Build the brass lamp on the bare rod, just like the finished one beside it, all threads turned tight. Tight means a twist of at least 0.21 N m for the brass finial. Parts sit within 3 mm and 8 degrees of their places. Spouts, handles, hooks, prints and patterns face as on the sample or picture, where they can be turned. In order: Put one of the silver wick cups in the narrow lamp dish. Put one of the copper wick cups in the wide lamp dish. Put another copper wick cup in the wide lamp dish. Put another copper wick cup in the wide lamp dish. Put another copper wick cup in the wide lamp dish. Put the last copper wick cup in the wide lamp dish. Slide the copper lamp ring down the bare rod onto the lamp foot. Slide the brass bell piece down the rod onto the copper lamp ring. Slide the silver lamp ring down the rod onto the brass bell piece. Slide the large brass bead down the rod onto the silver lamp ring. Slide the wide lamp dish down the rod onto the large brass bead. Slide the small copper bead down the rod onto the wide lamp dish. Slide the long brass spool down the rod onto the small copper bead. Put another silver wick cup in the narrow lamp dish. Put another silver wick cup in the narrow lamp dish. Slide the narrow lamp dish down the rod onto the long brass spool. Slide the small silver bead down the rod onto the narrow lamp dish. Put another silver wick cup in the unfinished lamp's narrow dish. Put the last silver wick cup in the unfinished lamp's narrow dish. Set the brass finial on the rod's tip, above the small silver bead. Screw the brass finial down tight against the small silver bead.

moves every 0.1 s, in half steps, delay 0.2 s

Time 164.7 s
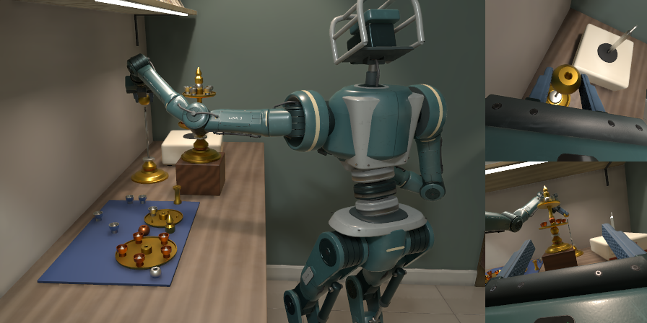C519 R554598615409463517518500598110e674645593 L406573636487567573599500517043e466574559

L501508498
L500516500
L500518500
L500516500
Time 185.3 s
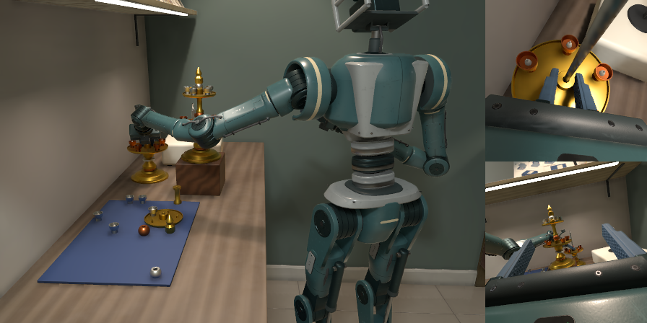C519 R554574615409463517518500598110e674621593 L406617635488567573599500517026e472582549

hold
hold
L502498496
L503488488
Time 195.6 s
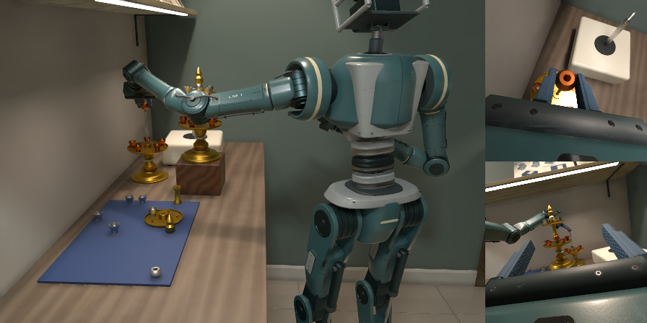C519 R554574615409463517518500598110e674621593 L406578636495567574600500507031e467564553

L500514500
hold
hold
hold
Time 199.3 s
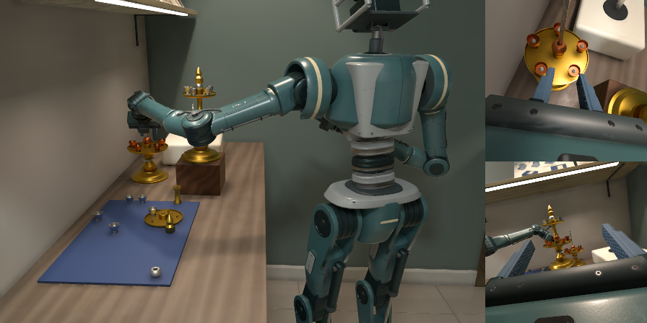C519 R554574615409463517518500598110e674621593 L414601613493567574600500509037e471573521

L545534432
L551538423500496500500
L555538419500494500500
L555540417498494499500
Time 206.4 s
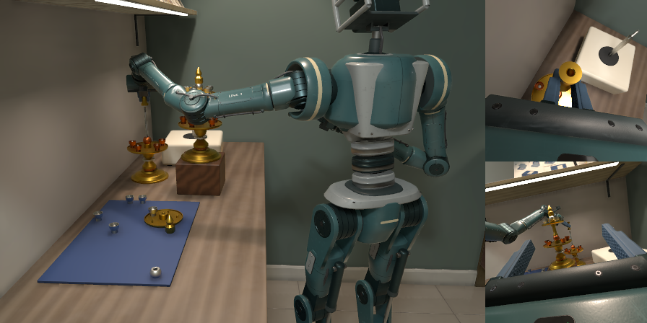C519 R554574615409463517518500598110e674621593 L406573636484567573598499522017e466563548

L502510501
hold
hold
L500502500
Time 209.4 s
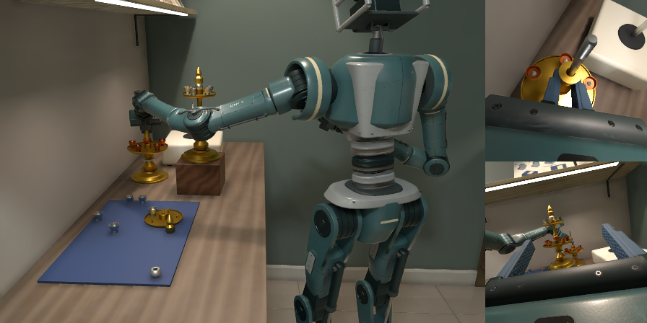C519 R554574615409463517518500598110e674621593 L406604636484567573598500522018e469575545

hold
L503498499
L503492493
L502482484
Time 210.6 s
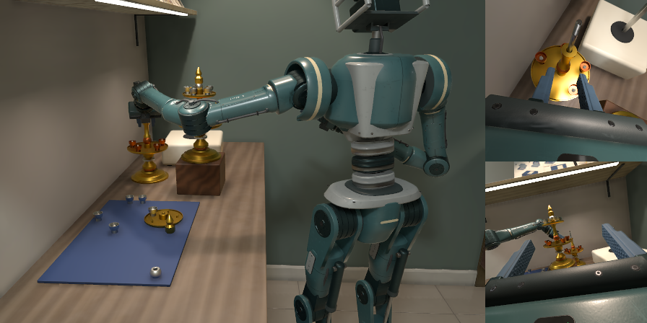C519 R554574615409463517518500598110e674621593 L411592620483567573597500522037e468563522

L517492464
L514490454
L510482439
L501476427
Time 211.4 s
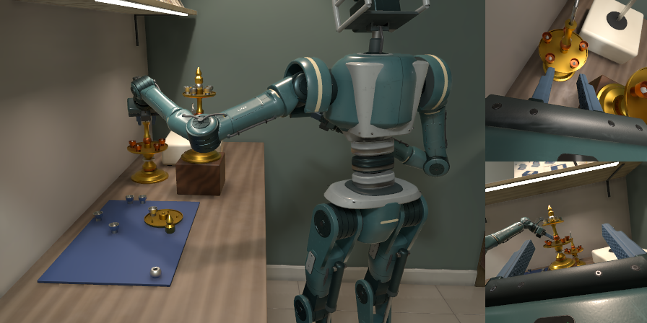C519 R554574615409463517518500598110e674621593 L414586600483567573597500522037e475574511

L487494490
hold
hold
hold
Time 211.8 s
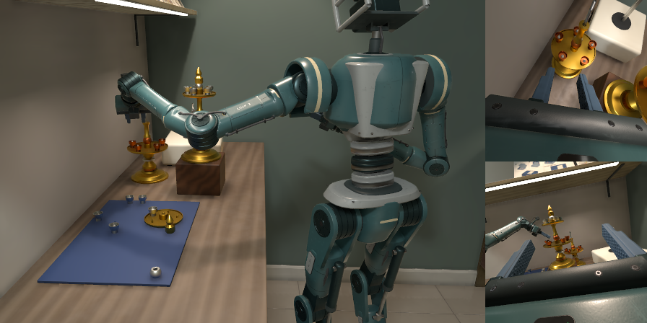C519 R554574615409463517518500598110e674621593 L408583594484567573598500522037e474572512

B504498500
B515493500
B528488500
B535485500
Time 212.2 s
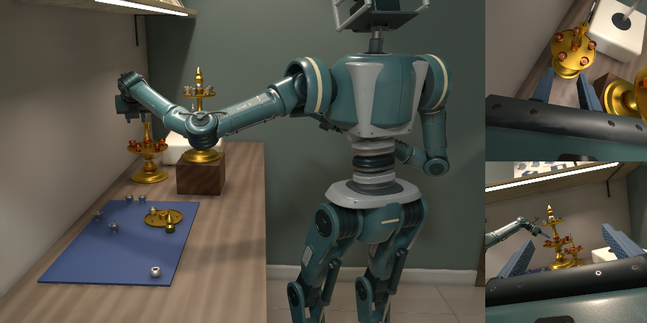C519 R554574616409463517518500598110e674621594 L408583594484567573598500522037e474572513

B531486500
B517492500
hold
hold
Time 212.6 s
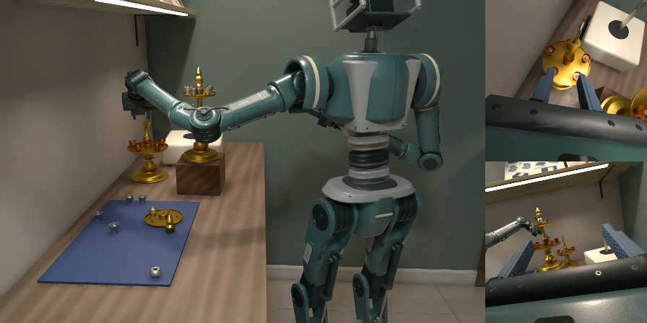C519 R556575632409463517518500598110e675621609 L409583611484567572598500522037e475572528

hold
hold
R501500503
hold
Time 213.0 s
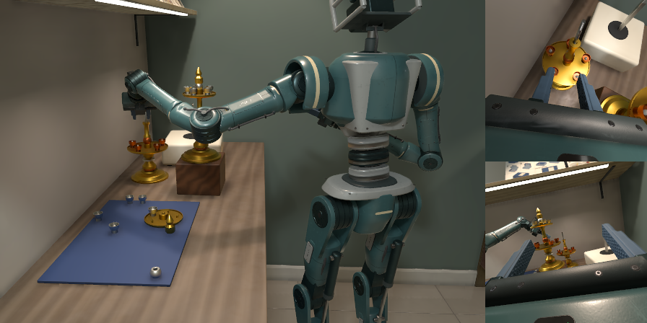C519 R555574630409463517518500598110e675621609 L409583609484567573598500522037e475572527

hold
hold
L497506492498496499500
L494514478498492499500
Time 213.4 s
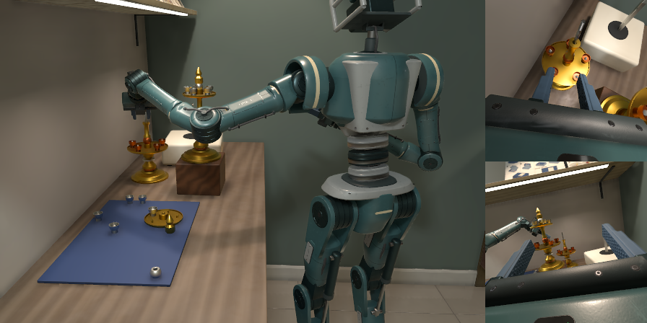C519 R555574630409463517518500598110e675621609 L409583609484567572598500522037e475572527

L486528460497486497500
L480542442496478494500
L476554426494472493500
L472560415491468494500
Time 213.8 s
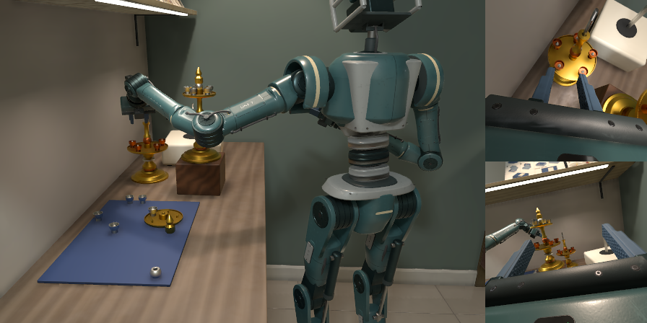C519 R555574630409463517518500598110e675621609 L407587603479569570595499530037e476574526

L470562410490464494500
L471562411490464492500
L471562411490464492500
L472562409490464492500
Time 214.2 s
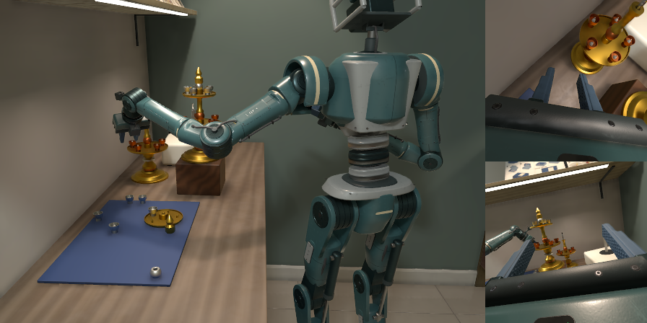C519 R555574630409463517518500598110e675621609 L401600584467574559585497553037e482581521

L474564410490464492500
L474562410490466492500
L472562409490466492500
L472562409490464494500
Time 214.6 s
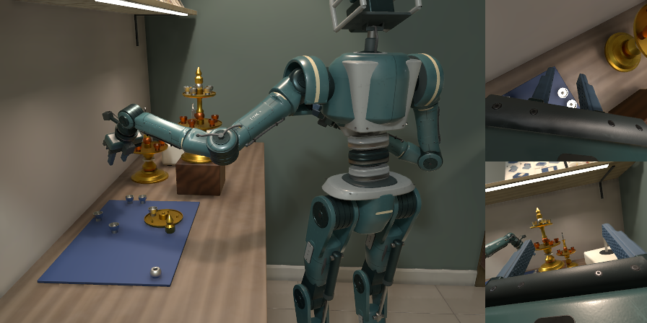C519 R555574630409463517518500598110e675621609 L395614565458580544568496573037e487584516

L474564410490464494500
L476562410492466493500
L480556423494470493500
L484552439493476495500
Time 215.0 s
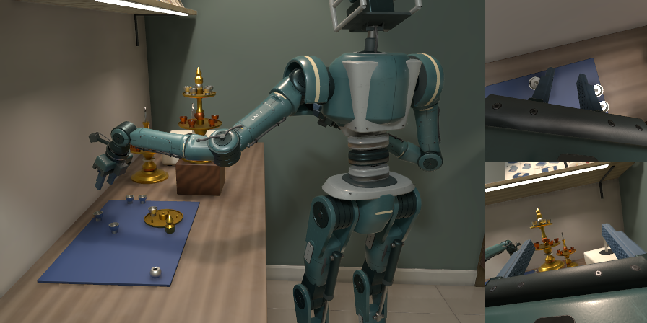C519 R555574630409463517518500598110e675621609 L389627545453584526546498589037e488585515

L488540465494486498500
L495528485
L500514496
hold
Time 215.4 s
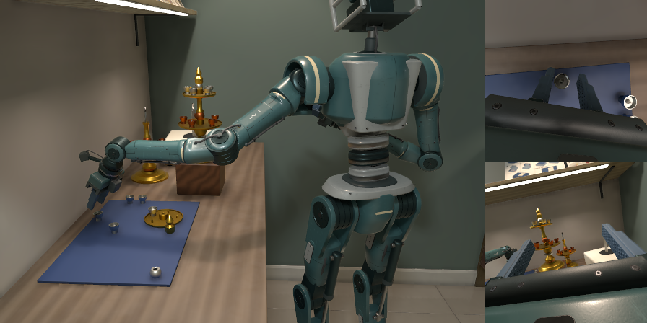C519 R555574630409463517518500598110e675621609 L386637534453587517533500594037e487585517

hold
L500506500
L502512501
L503520499
L501524498500498500500
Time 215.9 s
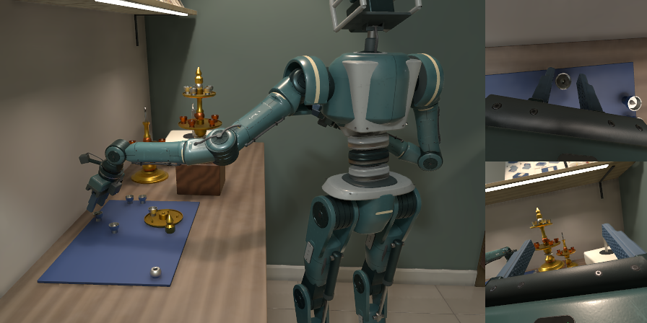C519 R555574630409463517518500598110e675621609 L386639534453587516533500594037e487585518

L500522500
L500516500
hold
L500502500
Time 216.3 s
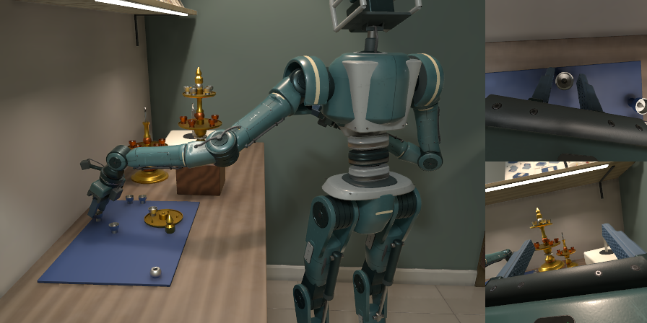C519 R555574630409463517518500598110e675621609 L386643534453587516532500595037e487586519

L500500500500500500485
hold
hold
hold
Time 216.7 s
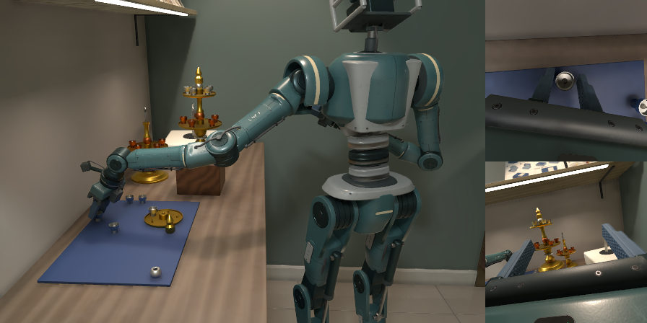C519 R555574630409463517518500598110e675621609 L386645533453587516532500595035e487587519

hold
L500500500500500500494
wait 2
L500488500
L502476501
L516460498500502500500e518502477
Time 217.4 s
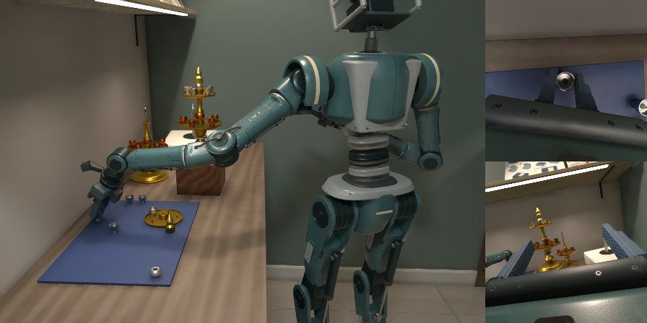C519 R555574630409463517518500598110e675621609 L387644533453587516532500595027e487587519

L536450495500504500500
L562452491500504500500
L583458488500506500500
L597472485502506501500
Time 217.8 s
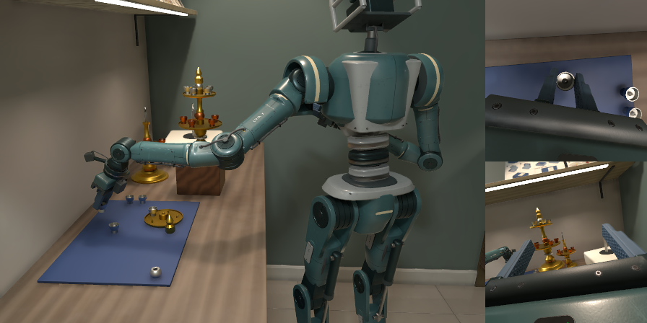C519 R555574630409463517518500598110e675621609 L392635533453587517534501594027e491587514

L603486486503508499500
L607496485501508498500e593522458
L607500485501508498500e596520466
L605512486501508498500
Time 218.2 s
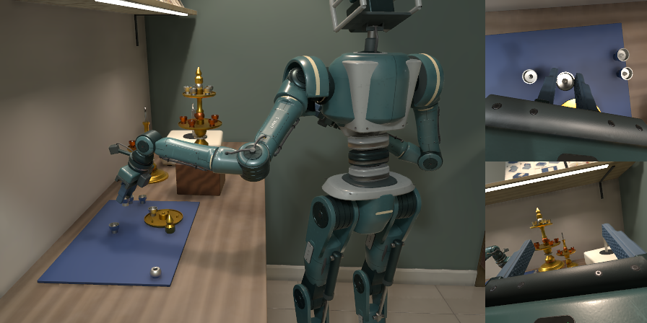C519 R555574630409463517518500598110e675621609 L413630530453586519538500592027e508590501

L600524487501508498500
L586534490501506498500e588522497
L568538493500504500500e573536517
L540534497e546532521
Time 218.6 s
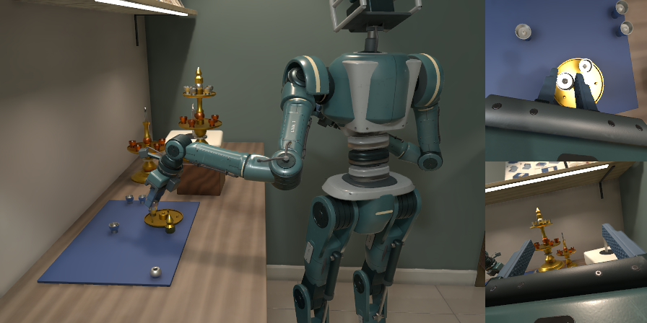C519 R555574630409463517518500598110e675621609 L434632526455587521543501590027e529594495

L516528498501502498500e519518512
L504516502
hold
L500500500
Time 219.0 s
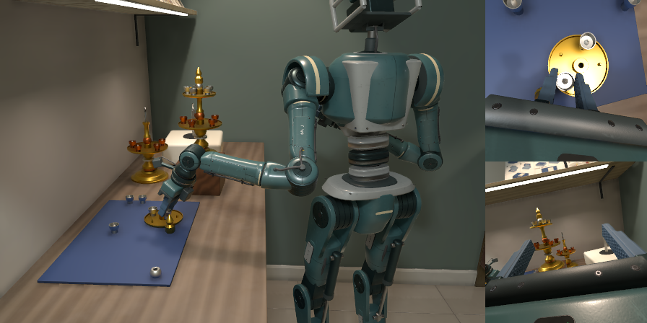C519 R555574630409463517519500598110e675621609 L442639525455587522545500590027e539600498

hold
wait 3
L497502501
L497506501
L500512500
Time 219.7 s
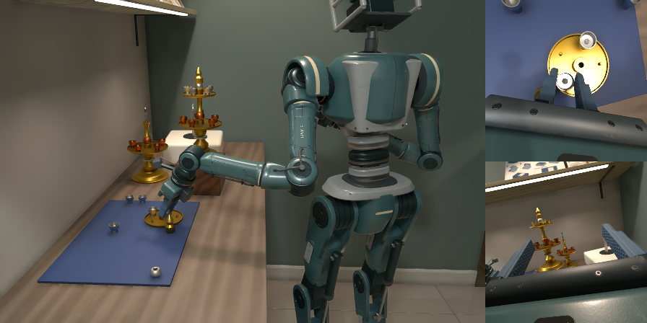C519 R555574630409463517518500598110e675621609 L442639525455587522545500590027e539600498

L500516500
L500518500
L500514500
hold
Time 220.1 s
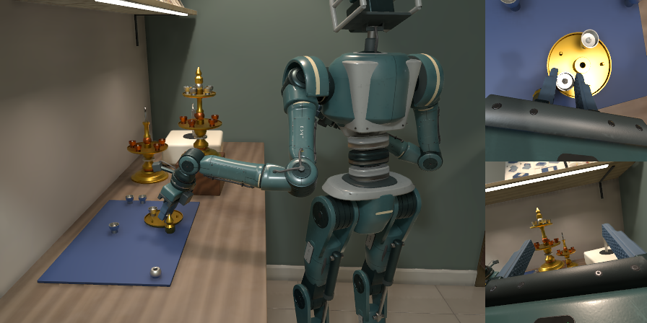C519 R555574630409463517518500598110e675621609 L441642525455587522545500589027e539601499

hold
L500502500500500500511
hold
hold
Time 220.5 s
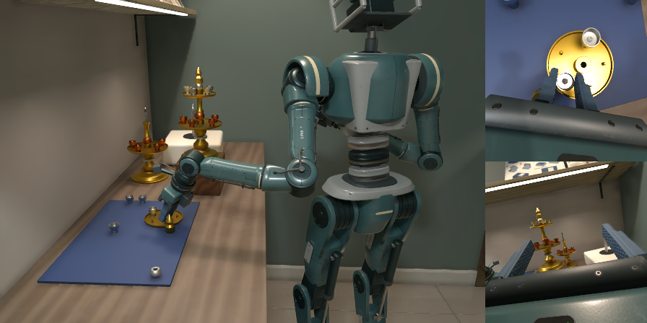C519 R555574630409463517518500598110e675621609 L441643525455587522545500589028e539601499

hold
L500498500
L500490500
L498478499
L487466495500504500500
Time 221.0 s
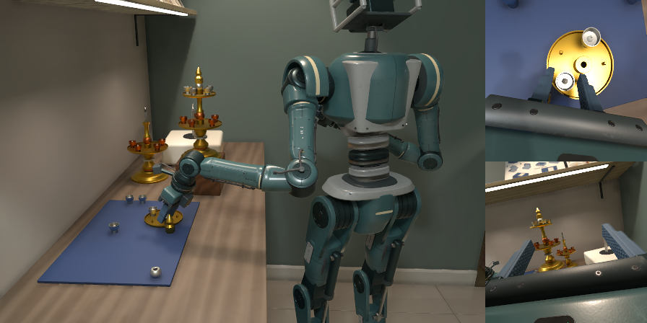C519 R555574630409463517518500598110e675621609 L441643526455587522545500589038e539601499

L473458491500508500500
L446470484500516500500
L421488477500524500500
L414498474500528500500
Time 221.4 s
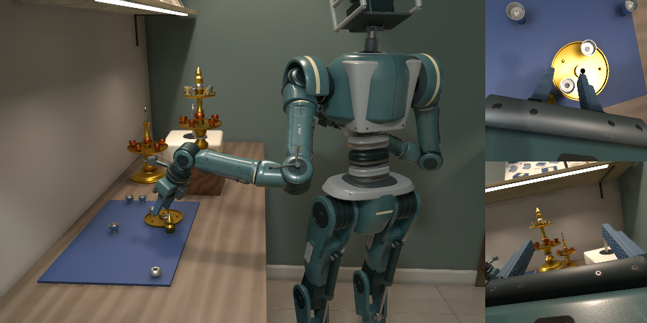C519 R555574630409463517518500598110e675621609 L437636524456587524549500587038e536598497

L415498474500526500500
L419496476499524502500
L423498477499524502500
L435504480500522500500
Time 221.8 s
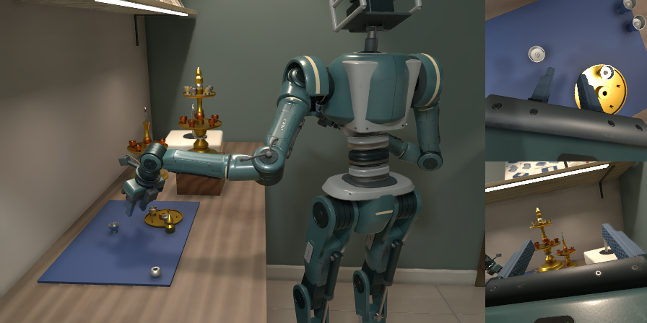C519 R555574630409463517518500598110e675621609 L417635518463587533566500575038e512590498

L448510483500516500500
L470516490499508502500
L487518495
L497512497
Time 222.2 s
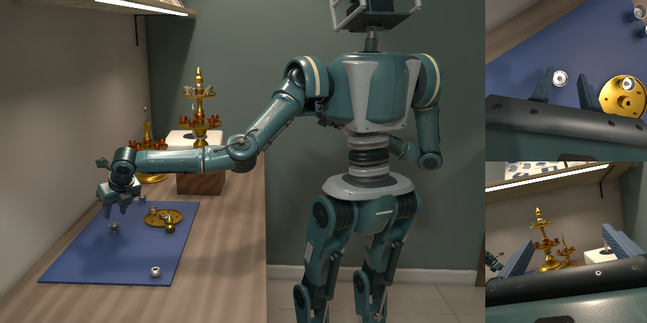C519 R555574630409463517518500598110e675621609 L406636515467587538575500566038e500585503

L499504497498500499500
hold
L500502500500500500500
hold
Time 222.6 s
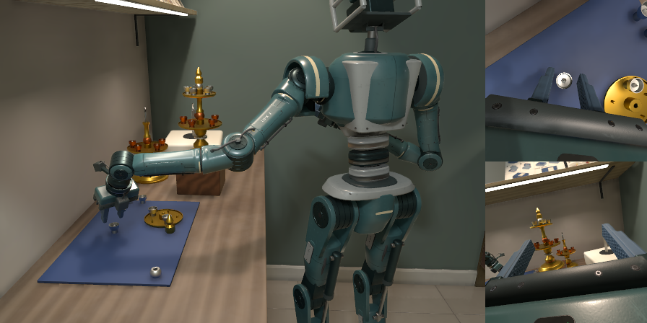C519 R555574630409463517518500598110e675621609 L405638515467587537576500566038e497585505

hold
L500506500
L502512501
L502520501
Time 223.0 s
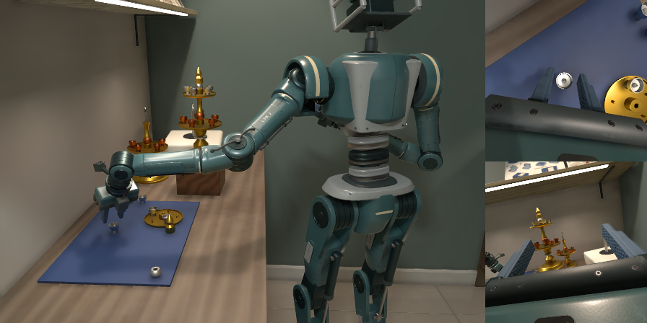C519 R555574630409463517518500598110e675621609 L405639515467587538575500566038e497585505

L500524500
L500522500
L500516500
hold
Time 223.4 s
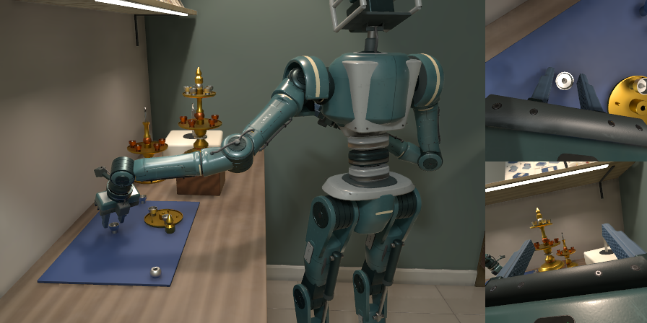C519 R555574630409463517518500598110e675621609 L405643515467587538575500566038e497586507

hold
L500500500500500500484
hold
hold
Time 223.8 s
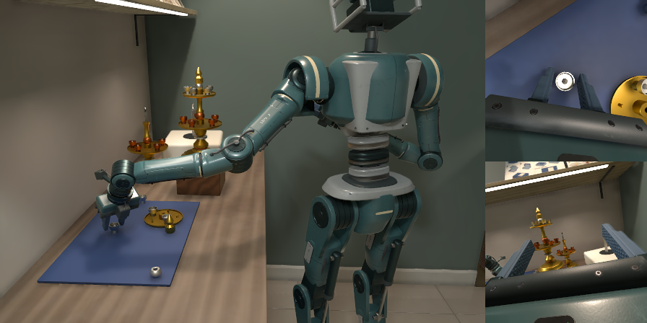C519 R555574630409463517518500598110e675621609 L405644515467587538575500566038e497587507

hold
hold
hold
L500492500500500500494e501504503
L502480501
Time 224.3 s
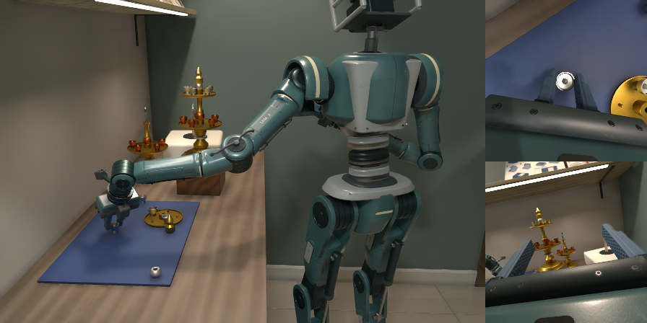C519 R555574630409463517518500598110e675621609 L405644515467587538575500566028e497587507

L512464507500502500500
L526454515500504500500
L543452528500506500500
L560460539500508500500
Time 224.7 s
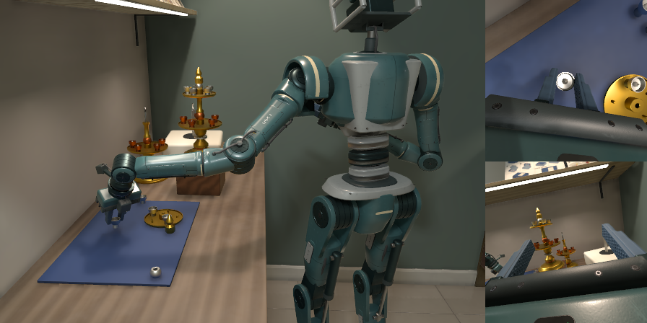C519 R555574630409463517518500598110e675621609 L407639516467587538576500565028e499587505

L572470546502510501500
L578480551503512499500e562520480
L579488556501512498500e557522487
L578496564501514498500
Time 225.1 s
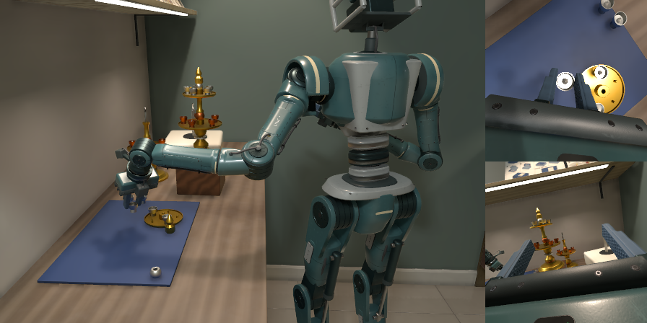C519 R555574630409463517518500598110e675621609 L420631524469587539580501560028e510588498

L571506570501518498500
L559516572503520499500
L538532561503518499500
L518542542500514500500
